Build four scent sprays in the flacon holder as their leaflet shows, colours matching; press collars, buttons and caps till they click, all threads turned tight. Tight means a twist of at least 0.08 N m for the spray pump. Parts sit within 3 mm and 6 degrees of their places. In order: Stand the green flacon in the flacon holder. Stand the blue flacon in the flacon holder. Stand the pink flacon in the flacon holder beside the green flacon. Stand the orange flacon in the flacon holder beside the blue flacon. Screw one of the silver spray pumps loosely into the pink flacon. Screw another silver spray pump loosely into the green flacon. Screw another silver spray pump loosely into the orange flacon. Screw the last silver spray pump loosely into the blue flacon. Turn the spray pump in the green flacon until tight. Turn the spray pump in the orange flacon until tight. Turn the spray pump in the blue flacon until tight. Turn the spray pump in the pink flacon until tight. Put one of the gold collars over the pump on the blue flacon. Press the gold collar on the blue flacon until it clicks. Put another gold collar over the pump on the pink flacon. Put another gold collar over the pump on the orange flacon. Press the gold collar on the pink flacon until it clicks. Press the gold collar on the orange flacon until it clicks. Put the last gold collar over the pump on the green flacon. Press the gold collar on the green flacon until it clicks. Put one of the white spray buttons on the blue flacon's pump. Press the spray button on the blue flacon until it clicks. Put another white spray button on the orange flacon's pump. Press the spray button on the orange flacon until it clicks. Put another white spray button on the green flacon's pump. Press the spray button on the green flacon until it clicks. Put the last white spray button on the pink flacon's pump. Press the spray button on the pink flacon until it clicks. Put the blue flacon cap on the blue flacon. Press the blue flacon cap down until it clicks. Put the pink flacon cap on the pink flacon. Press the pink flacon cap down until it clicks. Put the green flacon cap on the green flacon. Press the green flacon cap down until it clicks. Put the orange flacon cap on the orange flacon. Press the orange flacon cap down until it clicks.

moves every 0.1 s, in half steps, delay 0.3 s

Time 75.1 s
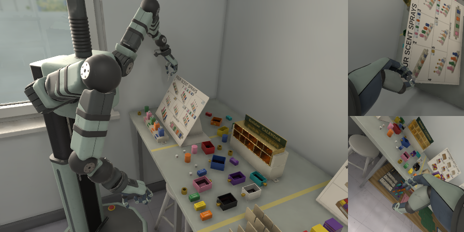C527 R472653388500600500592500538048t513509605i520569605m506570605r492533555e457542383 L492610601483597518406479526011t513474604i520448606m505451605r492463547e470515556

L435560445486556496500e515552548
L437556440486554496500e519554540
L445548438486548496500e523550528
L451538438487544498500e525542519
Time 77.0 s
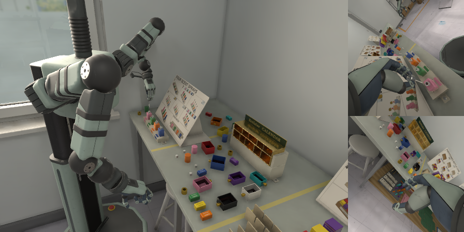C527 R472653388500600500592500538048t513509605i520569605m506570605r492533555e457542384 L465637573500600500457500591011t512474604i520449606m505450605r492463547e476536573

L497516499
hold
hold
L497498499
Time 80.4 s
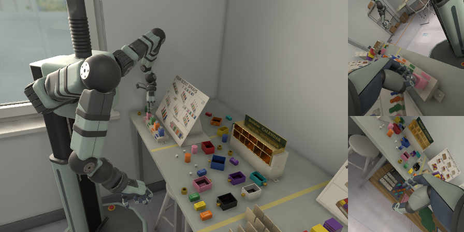C527 R472653388500600500592500538048t513509605i520569605m506570605r492533555e457542384 L465657573497600497501503600010t513473604i520449605m505452605r492463547e480549577

L495502497501560502500t501493498i498507498
L496502499500536500500m500501500
Lt501494499i499506498m501500500
Lt501495499r500501501
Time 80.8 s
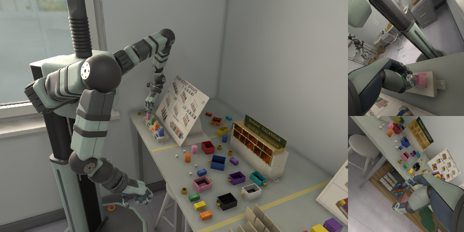C527 R472653388500600500592500538048t513509605i520569605m506570605r492533555e457542384 L465657573495600500553503585011t513474604i520449606m505451605r492463547e493549565

Lr500501502
L498500501t501496499i499504499r500501501
Lt500498500i500501500r500500499
L498498501t500501500i500499500r500499499
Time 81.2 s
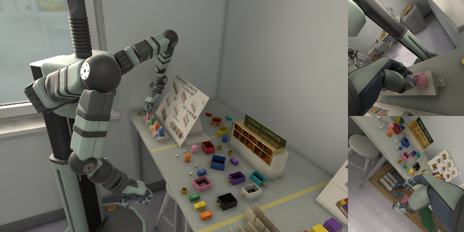C527 R472653388500600500592500538048t513509605i520569605m506570605r492533555e457542383 L465657573495600500558503581012t513475605i520449605m506451605r492464548e494549563

Lm500499500r500499499
L498496501t500501500i500499500
L497482499t500501500m500498500
L497460499t500503500i500497500m500496500
L497430499t500506500i500493500m500491500r500501502
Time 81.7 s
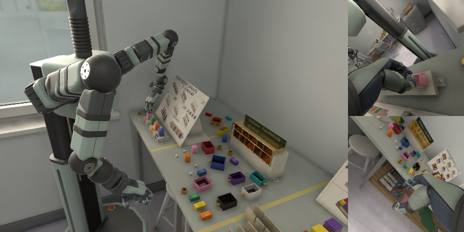C527 R472653388500600500592500538048t513509605i520569605m506570605r492533555e457542383 L465657573495600500558503582015t513476605i520447606m506450605r492464547e494549563

L497410499r500501504e492432461
L497408497t500502500m499494500r500501504e487432458
L497418499r500501505e486442460
L496434501502500499500r500501504e487454466
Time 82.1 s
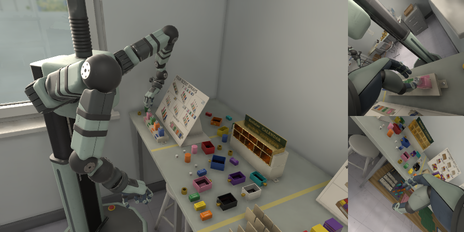C527 R472653388500600500592500538048t513509605i520569605m506570605r492533555e457542383 L465644573495600500558503582027t513481605i520442606m506442605r492464549e493539557

L500448506505496503500r500501503
L508466520516484510500r500501502
L516480533528472516500
L524482543540462521500
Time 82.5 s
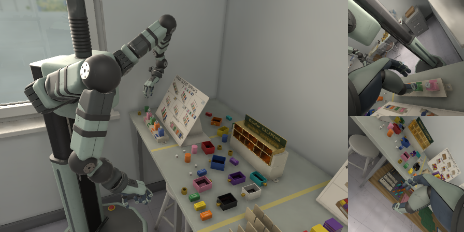C527 R472653388500600500592500538048t513509605i520569605m506570605r492533555e457542383 L465629573495600502557502582029t513481605i520440606m505440605r492466554e491529550

L529478547547456523500
L533472546548452521500
L535470544549448516500
L538468541548448512500
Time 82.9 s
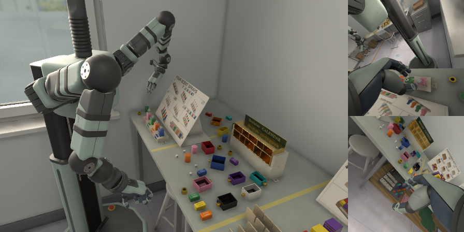C527 R472653388500600500592500538048t513509605i520569605m506570605r492533555e457542383 L469625582478594524535485592029t513481605i520440606m505440605r492466555e489526547

L541464538549446508500
L542464533548444506500
L544462528547444502500
L548460525546444498500
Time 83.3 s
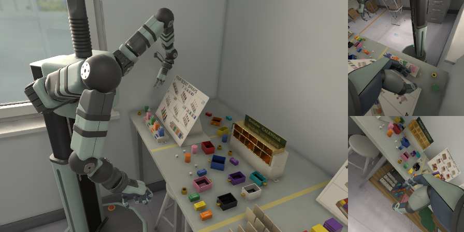C527 R472653388500600500592500538048t513509605i520569605m506570605r492533555e457542383 L477618592456579542503455589029t513481605i520440606m505440605r492466555e487523545

L549460522544444495500
L550460518543442491500
L551460516543440489500
L552458513540442486500
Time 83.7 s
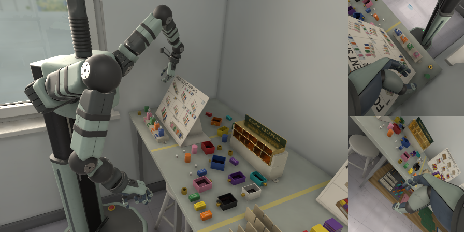C527 R472653388500600500592500538048t513509605i520569605m506570605r492533555e457542383 L487609598438565544471428563029t513481605i520440606m505440605r492466555e485519542

L556456512538442482500
L557456507537440478500
L556460506535440477500
L556468504532440475500
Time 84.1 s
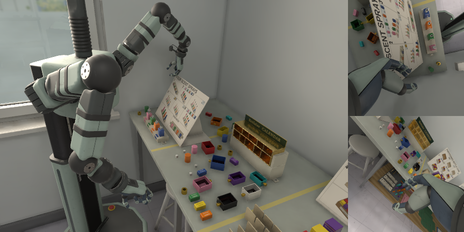C527 R472653388500600500592500538048t513509605i520569605m506570605r492533555e457542383 L498601600427560533444420522029t513481605i520440606m505440605r492466555e484517540

L554482500530438476500
L551504497527438479500
L551526495526434482500
L544550495524434482500
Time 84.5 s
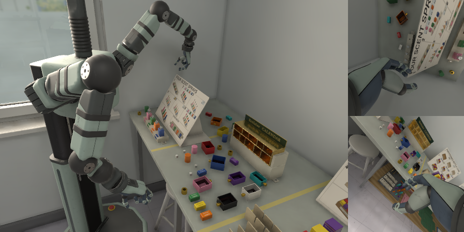C527 R472653388500600500592500538048t513509605i520569605m506570605r492533555e457542383 L511594601427567515432431475029t513481605i520440606m505440605r492466555e483516539

L540564494524434484500
L534572494524434484500
L530572495524434482500
L524572497525434480500
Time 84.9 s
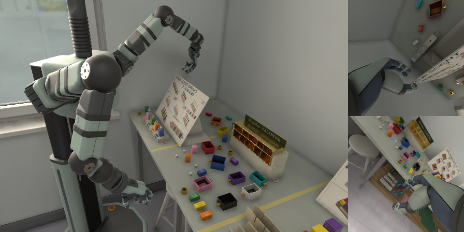C527 R472653388500600500592500538048t513509605i520569605m506570605r492533555e457542383 L521604599434575494447447434029t513481605i520440606m505440605r492466555e490523540

L520570498525434480500
L519570500527436479500
L516568503526438477500
L509568503528436477500
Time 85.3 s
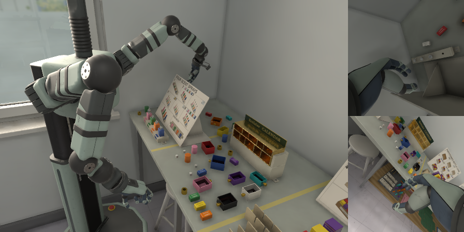C527 R472653388500600500592500538048t513509605i520569605m506570605r492533555e457542383 L528620598451585480480467408029t513481605i520440606m505440605r492466555e497534543

L506566505528436477500
L502562508530438476500
L499558509530440474500
L492554509530442476500
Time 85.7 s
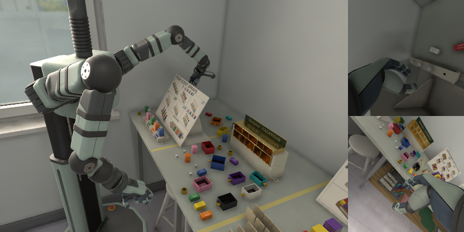C527 R472653388500600500592500538048t513509605i520569605m506570605r492533555e457542383 L532635599475595481521486403029t513481605i520440606m505440605r492466555e502545546

L490548509527448479500
L492540507518466484500
L493534504510482491500
L496520499
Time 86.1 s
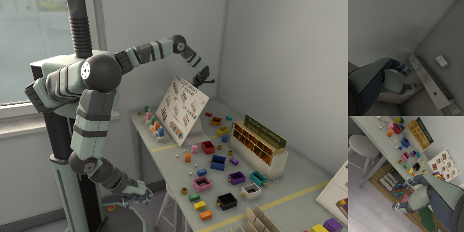C527 R472653388500600500592500538048t513509605i520569605m506570605r492533555e457542383 L532647602496600496558499418029t513481605i520440606m505440605r492466555e505556548

hold
L497496499500500500500
L497496499
hold
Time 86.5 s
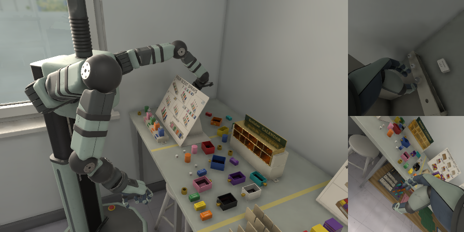C527 R472653388500600500592500538048t513509605i520569605m506570605r492533555e457542383 L532652603500600500564500423029t513481605i520440606m505440605r492466555e505560549

hold
hold
hold
L497496497
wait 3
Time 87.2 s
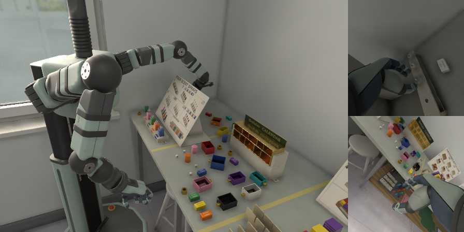C527 R472653388500600500592500538048t513509605i520569605m506570605r492533555e457542383 L532652603500600500564500423029t513481605i520440606m505440605r492466555e505560549

L496514501
L494532502
L494538502
L497534499
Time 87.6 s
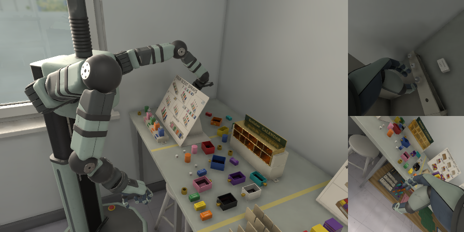C527 R472653388500600500592500538048t513509605i520569605m506570605r492533555e457542383 L532653602500600500564500423029t513481605i520440606m505440605r492466555e505561549

L497518499
hold
hold
L497498499t500497500i500504500m500501500
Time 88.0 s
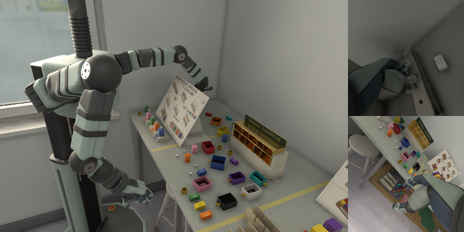C527 R472653388500600500592500538048t513509605i520569605m506570605r492533555e457542383 L531660603500600500564500423029t513481605i520440606m505440605r492466555e506566549

L498500501t500494500i500507500m500505500
Li500507499
Lt500495500i499505499m500505500
L497498499t500496500m500505500
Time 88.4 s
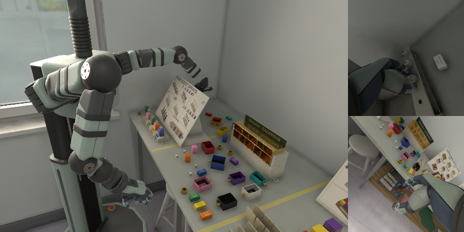C527 R472653388500600500592500538048t513509605i520569605m506570605r492533555e457542383 L531660603500600500564500423024t513479605i520444606m505441605r492466555e506567549

Lt500498499m500501500
Lt501492498i499504499m500502499r500500499
L497494499t501489496i499506498m500503498r500500497
L497478499i499507498
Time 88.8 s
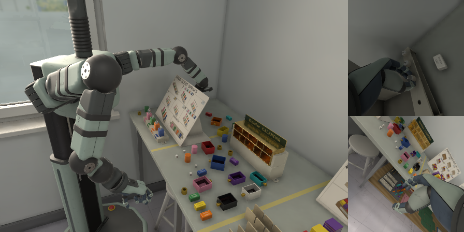C527 R472653388500600500592500538048t513509605i520569605m506570605r492533555e457542383 L532660603500600500564500423015t513475605i520447605m505447605r492466555e506567549

L497454499t501489497i499509498m500504499
L497428499t501490497m500504499r500500498
L496408499i499508498r500500498
L496394499r500500498
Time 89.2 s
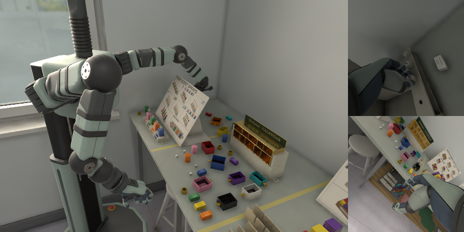C527 R473653388500600500592500538048t513509605i520569605m506570605r492533555e457542383 L532656603500600500564500423012t512473604i520447605m505447604r492466553e506563549

L497390499
L497388499t502490497r500500498
L496392499
L496394499
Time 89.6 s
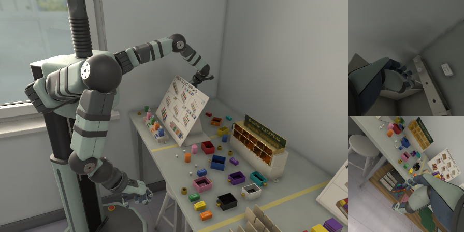C527 R472653388500600500592500538048t513509605i520569605m506570605r492533555e457542383 L532635603500600500564500423012t512473604i520448606m505448605r492466550e502548548

L497400499r500499499
L497420499
L497444499
L497470499r500499499
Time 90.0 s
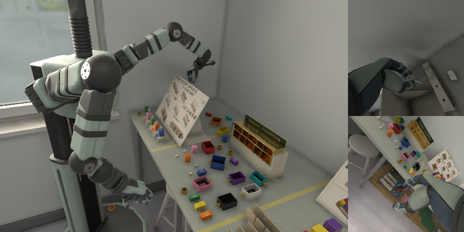C527 R472653388500600500592500538048t513509605i520569605m506570605r492533555e457542383 L532614603500600500564500423012t512473604i520448606m505448605r492466549e498536544

hold
hold
hold
hold
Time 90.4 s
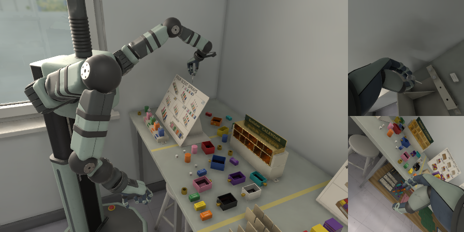C527 R472653388500600500592500538048t513509605i520569605m506570605r492533555e457542383 L532606603500600500564500423012t512473604i520448606m505448605r492465548e497533542

L496498499
L496500499
hold
hold
L496498499
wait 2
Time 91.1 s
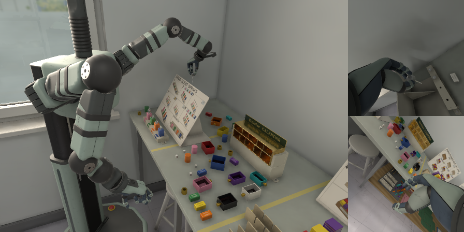C527 R472653388500600500592500538048t513509605i520569605m506570605r492533555e457542383 L531607603500600500564500423012t512473604i520448606m505448605r492465547e497533542

L499496498500502500500
L503496495499510498500
L505494488497520499500t503491498i499508497m500503499r500499499
L509492482495532497500
L514490477495544497500e474462491
L517486467492558496500e465452488
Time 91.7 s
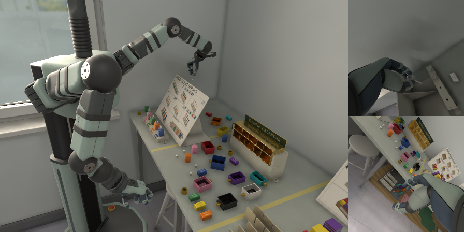C527 R472653388500600500592500538048t513509605i520569605m506570605r492533555e457542383 L532606602500600499560499420012t512473604i520448606m505448605r492465547e496531542

L518480457489576497500e452442488
L517474447485592498500e440440489
L511470442484602501500e436442489
L504468440485604505500t502488496e440452489
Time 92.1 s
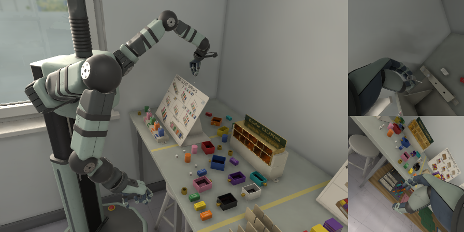C527 R472653388500600500592500538048t513509605i520569605m506570605r492533555e457542383 L536605597501600494528494404012t513474605i520449605m505449604r492464547e488521540

L498466440487602506500t502486496i498508497e449462491
L494466441488600510500t502485495i498509497m500504498e455470491
L489464443489598512500t502485495i498510496e465478490
L484462442492598513500e473484487
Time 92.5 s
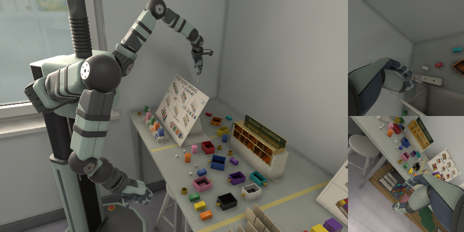C527 R472653388500600500592500538048t513509605i520569605m506570605r492533555e457542383 L538598584490598486457483411012t513473604i520449605m505449604r492464546e475510538

L478462444495594512500e478486484
L476462444498590513500e486490481
L476464449500582513500e492492480
L478468455500572513500e496494480
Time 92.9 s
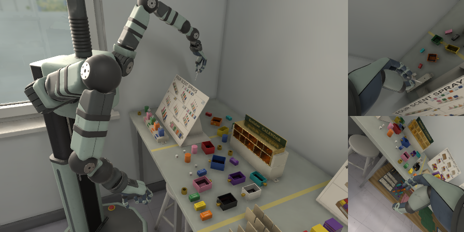C527 R472653388500600500592500538048t513509605i520569605m506570605r492533555e457542383 L536591573473596493412473462011t513473604i520448605m505449604r492464546e468506535

L480472462501558510500e496496480
L483480474502542506500t502488496i498509497m500502499e497498484
L489486485501526504500t502489497i498508498
Lt502490497m500501500
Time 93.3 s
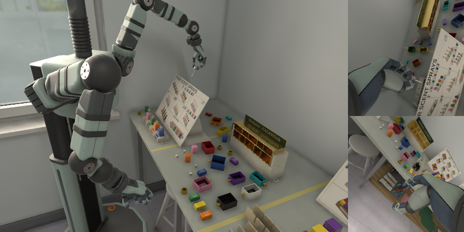C527 R472653388500600500592500538048t513509605i520569605m506570605r492533555e457542383 L531584563466593510408464515011t513473604i520449605m505449604r492464546e466504531

hold
hold
hold
hold
